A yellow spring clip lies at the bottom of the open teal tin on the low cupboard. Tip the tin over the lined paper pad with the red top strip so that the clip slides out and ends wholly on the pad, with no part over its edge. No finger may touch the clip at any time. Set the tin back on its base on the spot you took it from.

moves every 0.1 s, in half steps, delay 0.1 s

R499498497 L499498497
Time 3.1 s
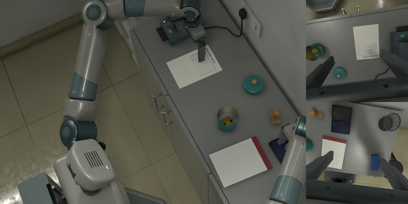C563 R577891385500600500543500410128e536838311 L497897505500600500457500590128e412842509

R499498497 L499500493497496501500
L502502488493490501500
L505504478487482503500
L508508471483474502500
L512512463479470505500
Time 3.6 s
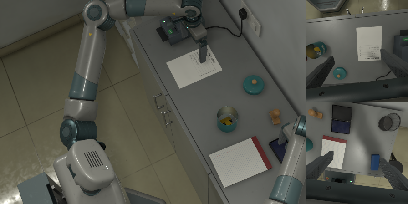C563 R577891385500600500543500410128e536838311 L497897503499600495451504587128e413842509

L511514461478466504500
L512516459475464505500
L512518459475464505500
L514520460475464505500
L515522458475464505500e509516505
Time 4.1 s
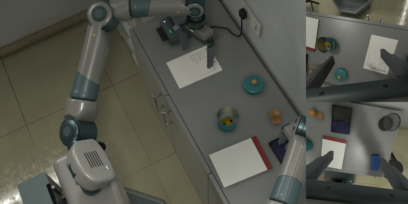C563 R577891385500600500543500410128e536838311 L500901495499597476429516569128e416846510

L515524458475464505500
L515524458476464503500
L514526460476464503500
L514526460475464505500
L516528461475464505500
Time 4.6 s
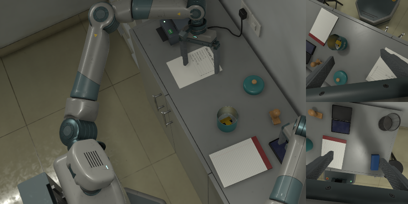C563 R577891385500600500543500410128e536838311 L504907486505591459412523542128e415850512

L516528461475464505500
L517530459475464505500
L516530461475464505500
L518532462476464503500e488526510
L518532462476464503500
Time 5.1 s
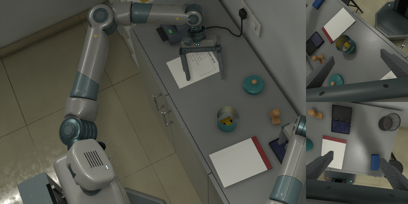C563 R577891385500600500543500410128e536838311 L508915477514582444404524511128e413857515

L518532464476464503500
L518532464475464505500
L520534465475464505500
L517536466475466505500
L519534467476464503500
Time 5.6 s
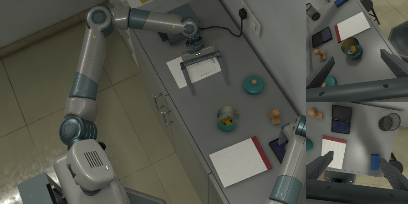C563 R577891385500600500543500410128e536838311 L512923470528571436404520479128e409863517

L519534467476464503500
L518534469476464503500
L520536470475464505500e493526505
L519534472477466506500
L519532476478468504500
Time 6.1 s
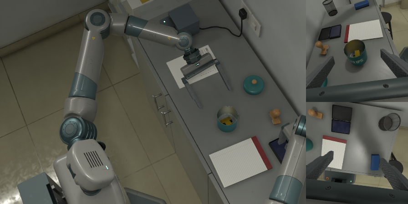C563 R577891385500600500543500410128e536838311 L517931463544560433414509451128e405870519

L516526479483472502500
L511520483486478502500
L506510488490486502500
hold
hold
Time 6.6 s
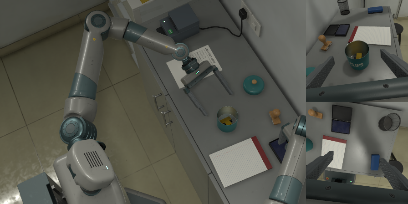C563 R577891385500600500543500410128e536838311 L520936460555553435424500436128e403874520

L499498497
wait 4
L498496495
hold
hold
hold
L510514485
L521532473
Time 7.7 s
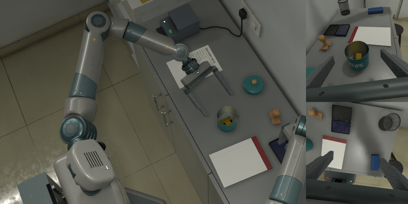C563 R577891385500600500543500410128e536838311 L520936459555553435424500435128e403874520

L534556457
L542566450
L540564449
L534552457
L524538467
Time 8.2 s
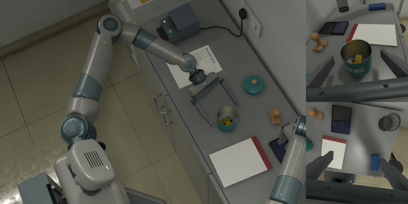C563 R577891385500600500543500410128e536838311 L527948451554553435423500436128e415880518

L516526477
L509514487
hold
hold
L499498497500500500460
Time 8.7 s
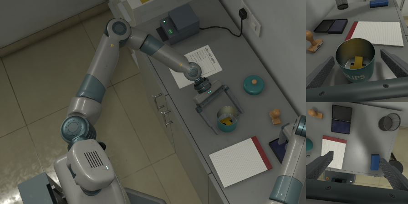C563 R577891385500600500543500410128e536838311 L531954446555553435424500435128e421883517

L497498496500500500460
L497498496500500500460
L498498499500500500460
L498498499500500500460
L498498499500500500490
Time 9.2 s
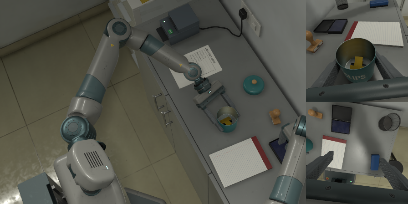C563 R577891385500600500543500410128e536838311 L531954446555553435424500435084e421884517

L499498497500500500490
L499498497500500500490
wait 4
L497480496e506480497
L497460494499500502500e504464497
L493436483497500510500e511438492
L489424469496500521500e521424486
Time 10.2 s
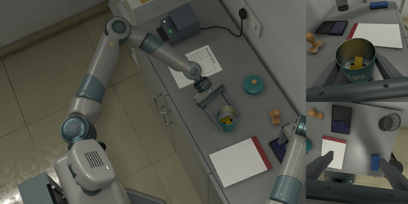C563 R577891385500600500543500410128e536838311 L531950446554553435424499435084e421881517

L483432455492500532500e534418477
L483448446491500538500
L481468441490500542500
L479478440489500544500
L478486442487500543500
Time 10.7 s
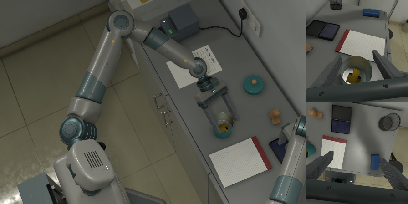C563 R577891385500600500543500410128e536838311 L528938436540561431427475436086e427863512

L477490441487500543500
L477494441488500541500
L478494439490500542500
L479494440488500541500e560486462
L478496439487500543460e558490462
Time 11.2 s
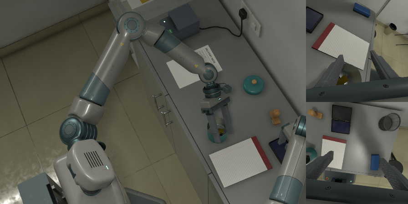C563 R577891385500600500543500410128e536838311 L523937423519564426441447439074e439857505

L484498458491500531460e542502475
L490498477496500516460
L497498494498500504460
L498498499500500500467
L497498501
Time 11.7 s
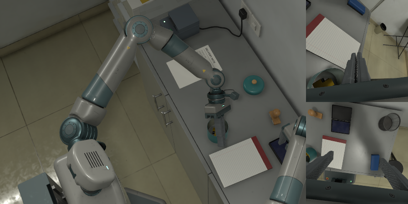C563 R577891384500600500543500410128e536838311 L520937416508563422451435442000e446855500

hold
hold
L498496504500502496500
L497492514501506489500
L494488529501512480500
L492484541500518473500
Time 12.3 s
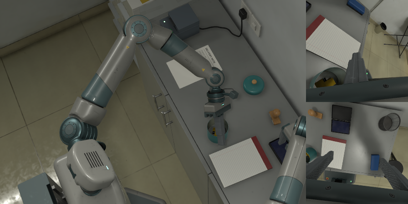C563 R577891384500600500543500410128e536838311 L520936417508563423447437443000e445855501

L489484551500522466500
L490486558500522462538
L488488562501524460500
L487490563500524462540e460536529
L487496563501524462540
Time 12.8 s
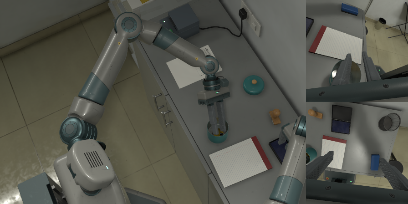C563 R577891385500600500543500410128e536838311 L518933430512560421424455454040e435862508

L488498562501524462540
L489504560501524460540
L490506558501524460540
L489510551501524462521
L491512543501522467500
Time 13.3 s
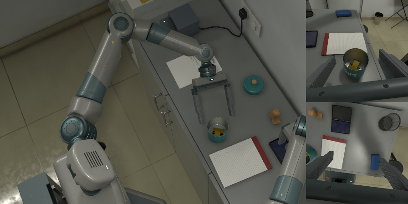C563 R577891385500600500543500410128e536838311 L516934444515556418406481470128e427871514

L492512532501518471500
L495512522500514478500
L495508513499508484500
hold
hold
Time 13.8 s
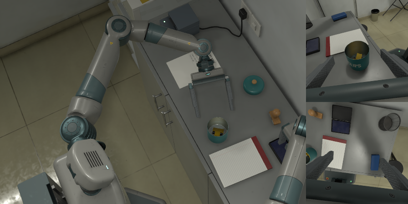C563 R577891385500600500543500410128e536838311 L515937450515553417402499482128e423878516

hold
L501500494
L503514481
L505530464e524510492
L509552444e538518488
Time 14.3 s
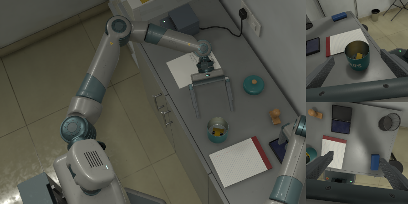C563 R577891385500600500543500410128e536838311 L516938449516553417402500481128e423879516

L513564432
L512564434
L508552446
L505538460
L503526472
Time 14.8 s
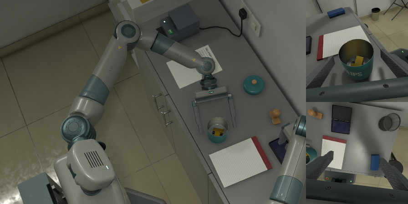C563 R577891385500600500543500410128e536838311 L518951436515553417402500482128e430884514

L500514482
L500504491
hold
L498498499500502500460
L498498499500502500460
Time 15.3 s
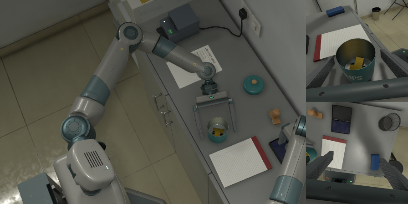C563 R577891385500600500543500410128e536838311 L519954433516553417402500481128e432886513

L499498497500500500460
L499498497500500500460
L498498499500500500460
L498498499500500500490
L498498499500500500490
L498498499500500500490
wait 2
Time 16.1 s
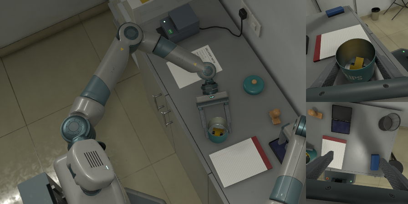C563 R577891385500600500543500410128e536838311 L519954433515553416402500482086e432886513

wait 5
L498500499
hold
hold
L498482499502500501500
L497462496503498504500
L497436487506494510500
L496424478509490518500e509426491
L494432468511486526500e521412482
L494448463512482533500e532414474
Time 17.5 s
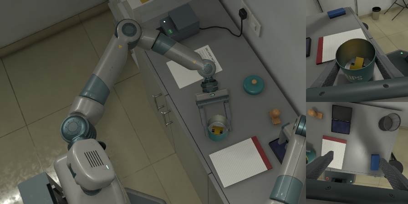C563 R577891385500600500543500410128e536838311 L518945432515556419402495479086e432878512

L495466461512480538500e537420467
L493478461512480538500e542428463
L493486461510480537500e546436459
L493490461509480539500
L492492460508480540500
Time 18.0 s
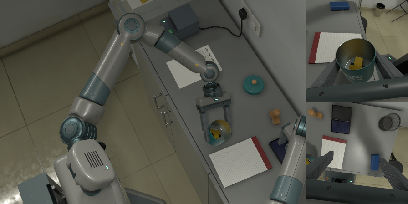C563 R577891385500600500543500410128e536838311 L517938424509567426411471463086e439860506

L492494460507480539500e545468460
L492494460507480539500e543484466
L492496462505480539500e543490466
L493496461503480538500
L492500460502480539500e543500468
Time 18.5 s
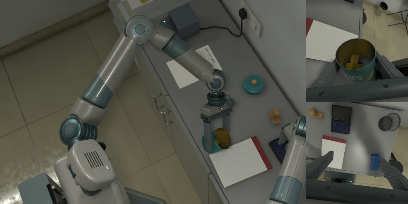C563 R577891384500600500543500410128e536838311 L516937415499572431431449449086e448852497

L492502460500480538500e543514473
L492506460499480540500e542520475
L492510460498480539500e541520474
L490512459496480538500e542520472
L490514459496480538500
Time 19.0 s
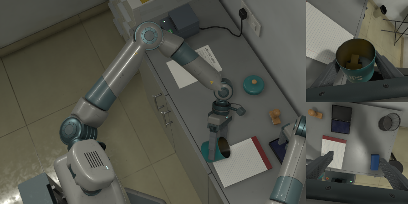C563 R577891384500600500543500410128e536838311 L514938406487570430459432440086e457852491

L490514459493480539500e534534482
L492512460492482537500e530548491
L493510465491482534500e525550495
L493508469494486529500e522540493
L494504477495488522500e517530493
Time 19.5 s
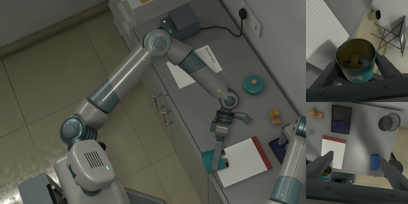C563 R577891384500600500543500410128e536838311 L513942397478562424490421439086e463859487

L497500485495492513500e512520495
L497500494497496505500
hold
hold
hold
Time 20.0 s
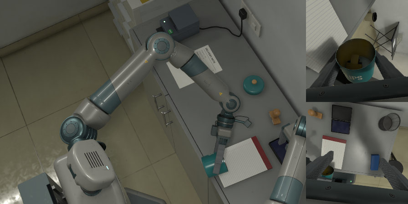C563 R577891384500600500543500410128e536838311 L512943394476557421502419441086e465862486

hold
L498496499
L500498500498500508500
L502502501494500520500
L506504501492500529500
L508500502491500536500
L508494502491500536500
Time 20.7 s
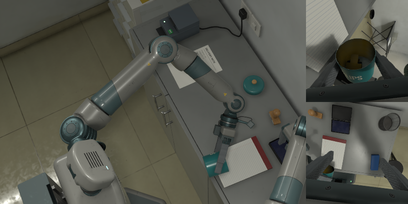C563 R577891384500600500543500410128e536838311 L513944394470551420512418444086e467866485

L508490502490500533500
L506488501492500529500e523552482
L506488501492500528500e519554485
L506488501492500525500
L506490501493500523500
